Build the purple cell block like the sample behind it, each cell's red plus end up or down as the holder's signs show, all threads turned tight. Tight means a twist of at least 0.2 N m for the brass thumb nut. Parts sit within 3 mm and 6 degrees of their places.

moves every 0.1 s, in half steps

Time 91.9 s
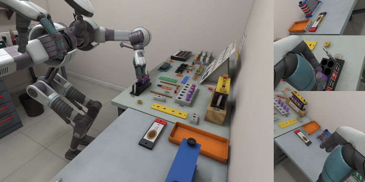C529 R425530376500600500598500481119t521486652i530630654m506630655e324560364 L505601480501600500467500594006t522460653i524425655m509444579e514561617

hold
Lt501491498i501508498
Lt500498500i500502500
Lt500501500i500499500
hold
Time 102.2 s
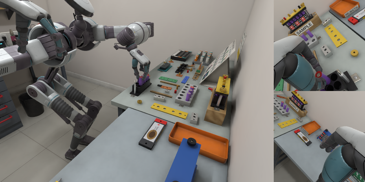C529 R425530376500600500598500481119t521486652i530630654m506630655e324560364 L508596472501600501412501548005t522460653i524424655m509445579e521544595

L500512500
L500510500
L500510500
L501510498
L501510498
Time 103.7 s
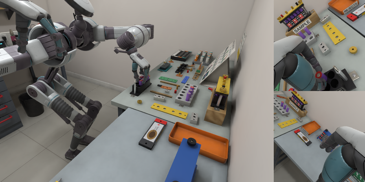C529 R425530376500600500598500481119t521486652i530630654m506630655e324560364 L508601472501600501412501548008t521462653i524422655m509445579e521548594

Lt500501500i500499500
Lt500504500i499496500
Lt500503500
Li500498500
Li500499500m500501506
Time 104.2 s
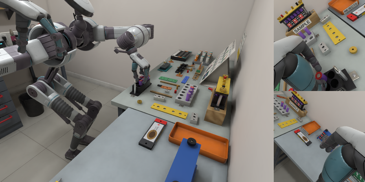C529 R425530376500600500598500481119t521486652i530630654m506630655e324560364 L508601472501600501412501548013t521465653i523419655m509445579e521548594

L500494500m500502509
L500484500t500501501m500502509e500484500
L503464500t500503501i500497500m499500506e499472502
L507442498m499498504e497462500
L526440493500506500500m500500503
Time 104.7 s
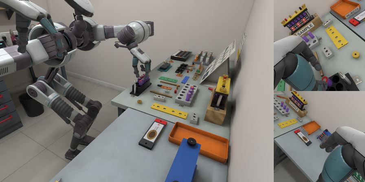C529 R425530376500600500598500481119t521486652i530630654m506630655e324560364 L509592471501600501413501549017t521467653i523416655m508446590e521543595

L551462488500516500500m500500503
L577486483500522500500m500500502
L593502481499526502500e496518520
L600510479499526502500e497516519
L602510478497526500500e499518507
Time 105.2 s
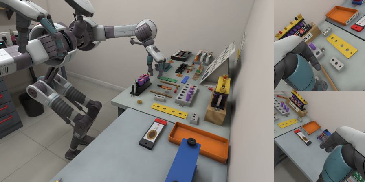C529 R425530376500600500598500481119t521486652i530630654m506630655e324560364 L532590466500600501425500566017t521468654i523415655m509446593e520543599

L599510478498526499500e501520498
L600510479498528499500e503524490
L603510479497528500500e504520485
L603512479497526500500
L602510478498526499500
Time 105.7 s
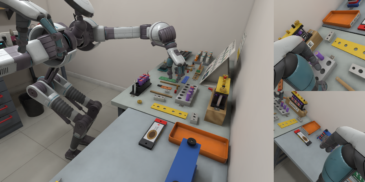C529 R425530376500600500598500481119t521486652i530630654m506630655e324560364 L559592461500600500444500583017t521468654i523415655m509446593e521548595

L600512476500526500500
L594510477498524499500e508516450
L586510481498522499500e507514448
L567506485498518499500e504512454
L545506490498512499500
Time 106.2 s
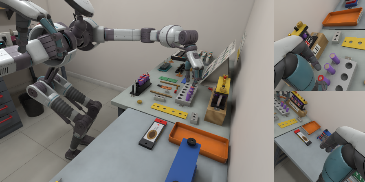C529 R425530376500600500598500481119t521486652i530630654m506630655e324560364 L581594456499600500462500593017t521468654i523415655m509446593e523553582

L525502495500506497500
hold
hold
L500500500500500500500
hold
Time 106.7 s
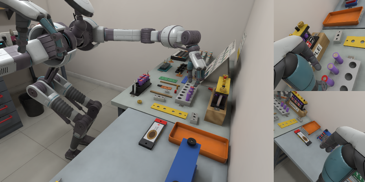C529 R425530376500600500598500481119t521486652i530630654m506630655e324560364 L583595455500600500464500593017t521468654i523415655m509446593e523554579

hold
L498510499
L498518499
L500528500
L500532500
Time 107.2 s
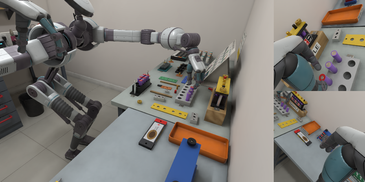C529 R425530376500600500598500481119t521486652i530630654m506630655e324560364 L583599455500600500464500593017t521468654i523415655m509446593e523556579

L500528500
L500520500
hold
L500504500
hold
Lt500496500i500505500
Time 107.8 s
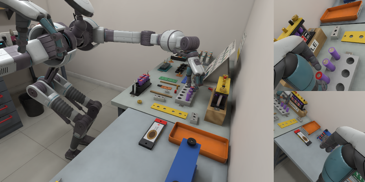C529 R425530376500600500598500481119t521486652i530630654m506630655e324560364 L583603455500600500464500593017t521468654i523415655m509446593e523558579

Lt500494500i500508500
Lt500494500i500506500
Lt500495500i501506500
Lt500495500i501505500
Lt500497499i500504499
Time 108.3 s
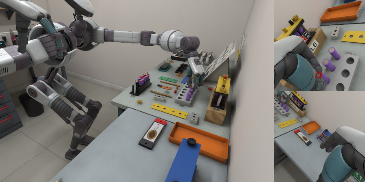C529 R425530376500600500598500481119t521486652i530630654m506630655e324560364 L583603455500600500464500593007t521461654i524423656m509446593e523558579

Lt501492497i501508497m500500497
Lt502488496i502512496m500501496
L500494500t501487496i502512496m500500496
L500482500t501487496i502513496m500500496
L500464500m500500496e500474503
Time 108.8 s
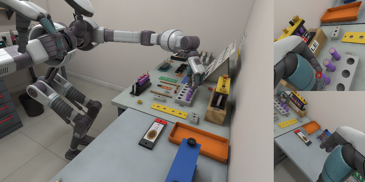C529 R425530376500600500598500481119t521486652i530630654m506630655e324560364 L583601455500600500464500593005t521460653i524424655m509446588e523558579

L497448500m500500496
L489430504m500500496
L472420505m500500496
L447426511m500500496e497460529
L419452516504502501500e494466542
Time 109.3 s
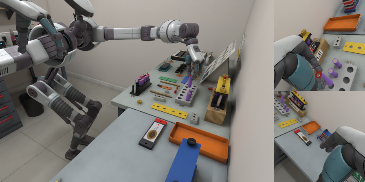C529 R425530376500600500598500481119t521486652i530630654m506630655e324560364 L577584456500600500464500593005t521460653i524425655m509446581e523548583

L402476520507502501500t502487497m500499498e493476546
L398492522506502502500e493484546
L397498521504502501500e493488543
L394500521506502502500e493492536
L394500521506502502500e493490533
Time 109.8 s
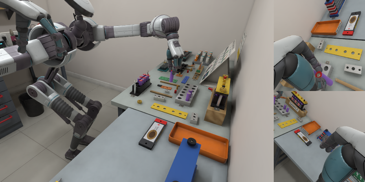C529 R425530376500600500598500481119t521486652i530630654m506630655e324560364 L549580462501600505465496594005t521460653i524424655m509445580e521543595

L397500521506502502500e493486530
L396500523e492484525
L394500521505502504500e493484521
L394500521506502502500e494482516
L395500520506502502500e496486507
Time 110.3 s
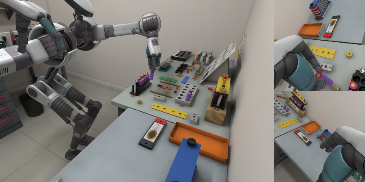C529 R425530376500600500598500481119t521486652i530630654m506630655e324560364 L521580468500600509466492594005t521460653i524424655m509445579e519539602

L404500519506502502500e497486503
L415504518e497486500
L440516513503500503500
L471538507
L495546503
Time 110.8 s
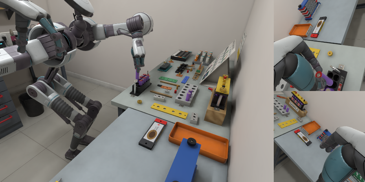C529 R425530376500600500598500481119t521486652i530630654m506630655e324560364 L502583472500599512467489594005t521460653i524424655m509445579e518538603

L502540501
L503524500
L500510500
hold
hold
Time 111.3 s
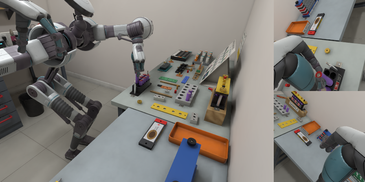C529 R425530376500600500598500481119t521486652i530630654m506630655e324560364 L502589473499599512467489594005t521460653i524424655m509445579e519542603

hold
L502502501
L500506503
L499508502500500497500
L500508500
L501506498
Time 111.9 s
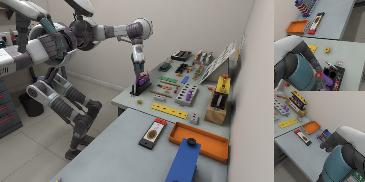C529 R425530376500600500598500481119t521486652i530630654m506630655e324560364 L503591473501599512467489594005t521460653i524424655m509445579e519543604

L500504497
L500502497498500499500
L500502500497500500500
L500502503494500501500
L499504504493500499500
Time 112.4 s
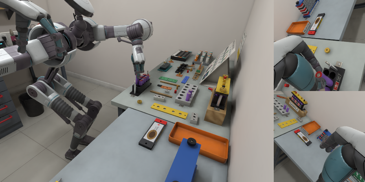C529 R425530376500600500598500481119t521486652i530630654m506630655e324560364 L503592473501600509467492594005t521460653i524424655m509445579e518544605

L499504507490500500500e493508528
L500506510487500500500
L500506510488500498500
L499508507493500499500
L500508503494500501500
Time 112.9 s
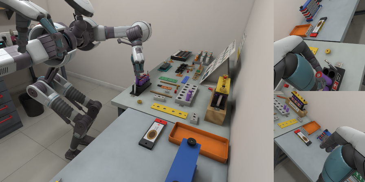C529 R425530376500600500598500481119t521486652i530630654m506630655e324560364 L503594475501600501467500594005t521460653i524424655m509445579e516548611

L499510502
L499510502
L500510500
L500512500
L500512500
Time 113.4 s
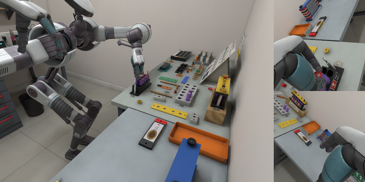C529 R425530376500600500598500481119t521486652i530630654m506630655e324560364 L502597475501600500467501594005t521460653i524424655m509445579e516550613

L500510500
L500510500
L500512500
L500512500
L500510500
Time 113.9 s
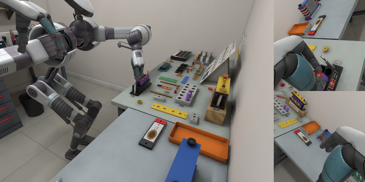C529 R425530376500600500598500481119t521486652i530630654m506630655e324560364 L502600475501600500467501594005t521460653i524425655m509445579e516552613

L500510500t503487496m500499499
L500508500
hold
hold
hold
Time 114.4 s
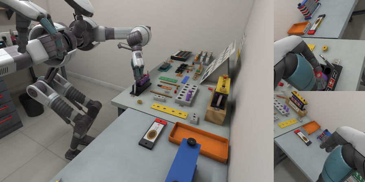C529 R425530376500600500598500481119t521486652i530630654m506630655e324560364 L502601475501600500467501594006t522460653i524425655m509444579e516553613

Lt501494498i501506498
Lt500499500i500501500
Lt500501500i500499500
hold
Lt500501500i500499500
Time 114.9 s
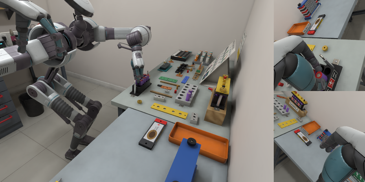C529 R425530376500600500598500481119t521486652i530630654m506630655e324560364 L502601475501600500467501594009t522462653i524423655m509444579e516553613

Li500499500
Lt500504500i499496500
hold
hold
Lt501500500
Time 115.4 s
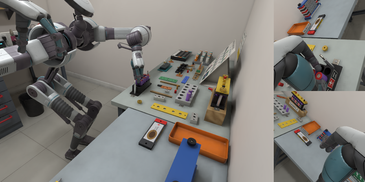C529 R425530376500600500598500481119t521486652i530630654m506630655e324560364 L502601475501600500467501594014t522466653i523419655m509444579e516553613

L500494500t500499500
L500482500
L504462498t500502500i500497500m500500502
L509440495t500503500m500502508e501460498
L531442487m500501506
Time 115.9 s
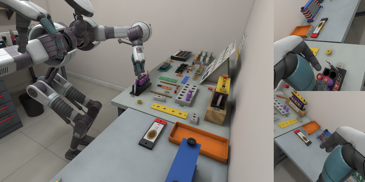C529 R425530376500600500598500481119t521486652i530630654m506630655e324560364 L504591474502600499467501594016t522467653i523416655m509445584e516549612

L564466476m500501508
L588492466m500500507
L599504462499498502500m500500506e510504469
L599508462e510504469
L596508465m500500502e511508462
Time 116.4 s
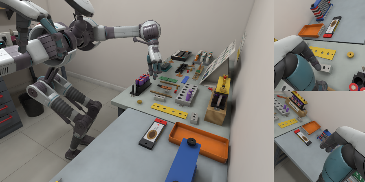C529 R425530376500600500598500481119t521486652i530630654m506630655e324560364 L528590465500600500466500594017t522468653i523416655m509446592e518547605

L596510465e511510455
L597510464500498500500e511510455
L599510462e511510449
L599510462500498497500e511510446
L596508463500498497500e510508441
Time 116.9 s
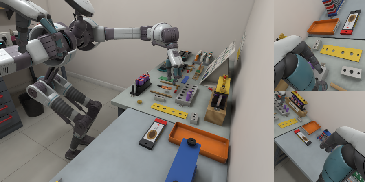C529 R425530376500600500598500481119t521486652i530630654m506630655e324560364 L555592455499600500465500594017t522468653i523416655m509446593e521550592

L596510463e507508441
L592508464e506506440
L584508468500498497500e504506441
L567508475e504506449
L545504483e500506469
